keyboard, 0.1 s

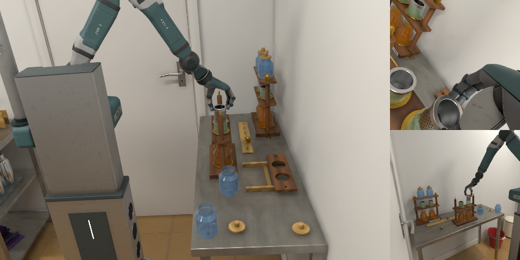R 54 558 1359, -1 100 2, 97 1 23, 48, tips 15 14 125, 24 77 125, 6 77 125. Base. Camera 847, -4 43 90, 100 9 0

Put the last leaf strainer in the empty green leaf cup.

> f6 x15
